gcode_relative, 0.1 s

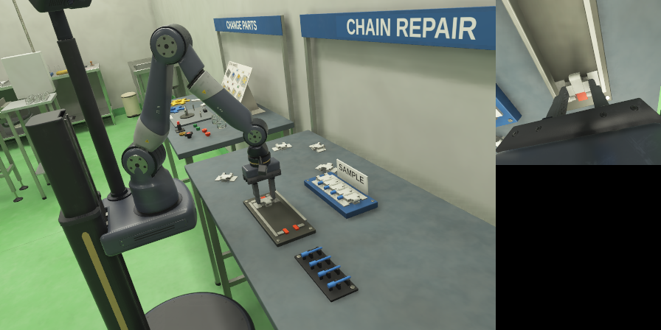R 382 -164 33, -1 0 -100, -100 0 1, 41. Base. Camera 58 -1118 614, 26 87 -41, 92 -35 -15

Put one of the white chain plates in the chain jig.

G91 G1 X-0.6 Y0.1 Z-0.2 A0.0 B0.0 C0.0 S51.9
